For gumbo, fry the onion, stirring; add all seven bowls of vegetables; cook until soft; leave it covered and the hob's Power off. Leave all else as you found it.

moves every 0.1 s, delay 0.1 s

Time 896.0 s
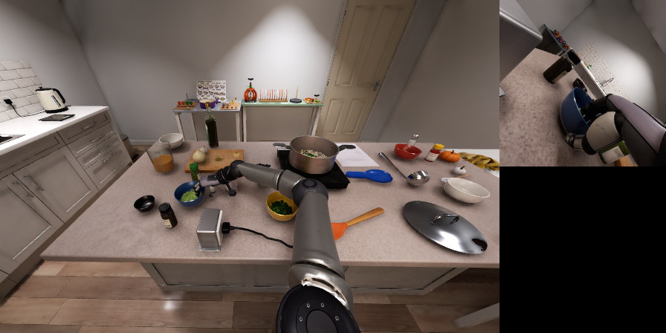C536 R450628376465594501407465496029t513519604i517561605m503561605r490561602e539581329 E449535

Rt500504500i500497500m500496500r500496500
Ri500496500m500495500r500495500
Rt500504500i500496500m500495500r500495500
Rt500504500i500496500m500495500r500495500
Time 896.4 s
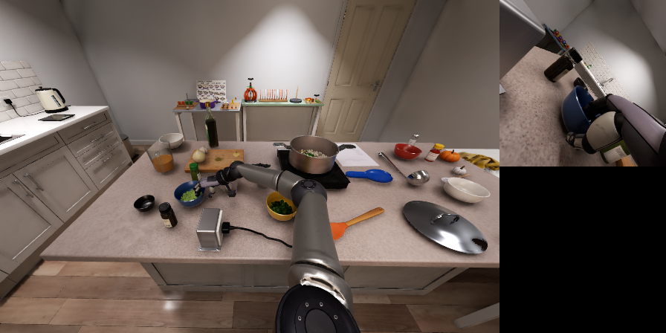C536 R450629376465593501407465496024t513521604i517559605m503558605r490558602e539581329 E449535

Ri500496500m500495500r500495500
Rt500503500i500496500m500495500r500495500
Rt500503500i500496500m500495500r500495500
Rt500504500i500496500m500495500r500495500
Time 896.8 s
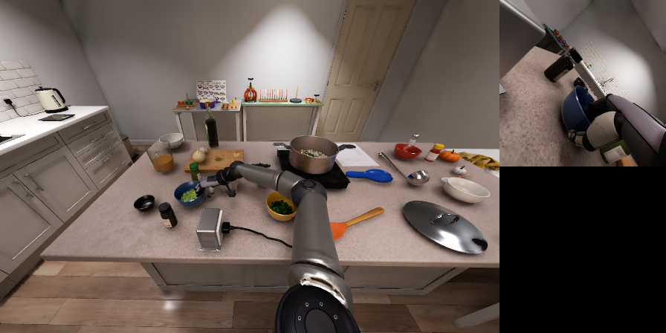C536 R450629376465594501407465496016t513525604i517554605m503552605r490552602e539582329 E449535

Ri500495500m500495500r500495500
Rt500504500i500495500m500494500r500495500
Rt499504500i500495500m500494500r500495500
Rt499504500i500498500r500499500
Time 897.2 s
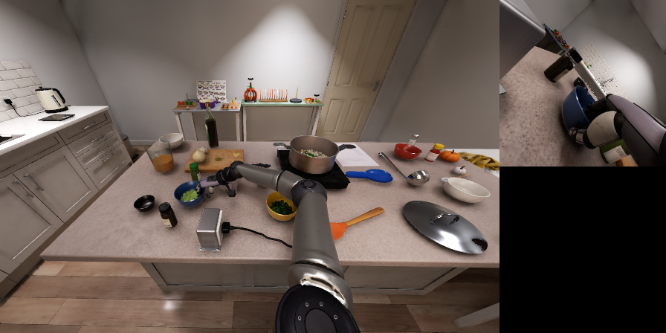C536 R450629376465594501407465496006t513528604i517549605m503546606r490546603e539581329 E449535

Rt500504500i500501500
Rt500502500i500500499r500499499
Rt502516494i500490496m501494497r500497499
Rt504530483i499480491m501489493r500495498
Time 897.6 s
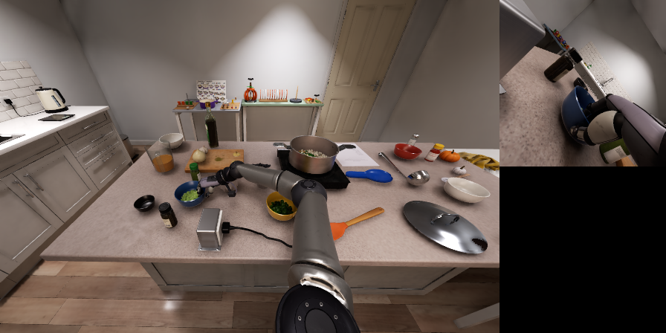C536 R450629376465594501407465496001t513532605i517548605m503543606r490545603e539581329 E449535

R500498499t506539473i498475487m502485491r501494497
R500490499r501493497
R500480499
R502471498i498476486r501494497
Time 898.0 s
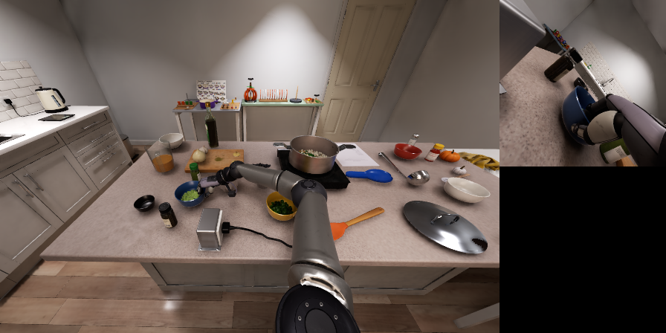C536 R450629376465594501406465496000t514535603i518545605m504542605r490543602e539581329 E449535

R504464498t504535475
R505460497
R506459497
R505466497i498474485m502488492r500497498
